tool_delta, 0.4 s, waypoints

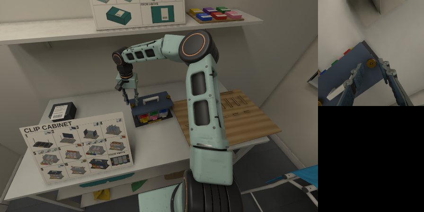R -159 571 564, 0 100 0, -100 0 8, 42. Base. Head -12 47. Camera 741, 0 73 68, 100 0 0

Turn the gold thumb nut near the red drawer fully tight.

R499501519500500505501 B500500500
